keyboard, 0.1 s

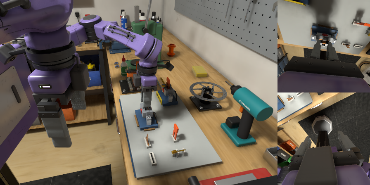R -134 247 275, 0 100 0, -1 0 -100, 94. L 23 420 572, -3 100 -1, 21 0 -98, 24. Base. Camera 527, 0 55 83, 100 1 0

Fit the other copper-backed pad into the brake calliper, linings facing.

L> r6 s7
